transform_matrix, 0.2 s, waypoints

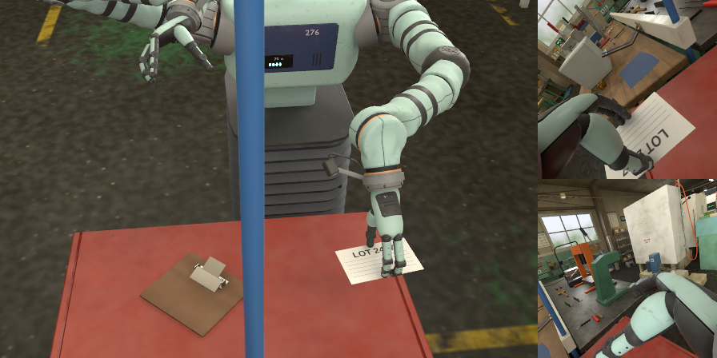R 477 -252 407, 84 30 -46, 39 -91 11, 81, tips 13 -10 103, 18 89 104, 3 90 105. L 708 55 171, 1 -3 -100, -99 -17 0, 58, tips 13 -5 105, 18 -74 105, 3 -75 105. Camera 1402 -209 909, -78 9 -63, 11 99 0
right matrix: 0.384 0.389 0.837 0.477 0.272 -0.915 0.300 -0.252 0.882 0.112 -0.457 0.407; gripper: 0.081; thumb: 0.013 -0.010 0.103; index: 0.018 0.089 0.104; middle: 0.003 0.090 0.105
left matrix: 0.168 -0.986 0.010 0.708 -0.985 -0.169 -0.032 0.055 0.033 -0.004 -0.999 0.171; gripper: 0.058; thumb: 0.013 -0.005 0.105; index: 0.018 -0.074 0.105; middle: 0.003 -0.075 0.105

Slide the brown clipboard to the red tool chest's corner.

right matrix: 0.384 0.389 0.838 0.478 0.272 -0.914 0.299 -0.252 0.882 0.113 -0.457 0.407
left matrix: 0.038 -0.999 0.013 0.730 -0.999 -0.038 -0.033 0.064 0.033 -0.012 -0.999 0.195; gripper: 0.043; thumb: 0.014 -0.019 0.104; index: 0.018 -0.066 0.105; middle: 0.003 -0.070 0.105
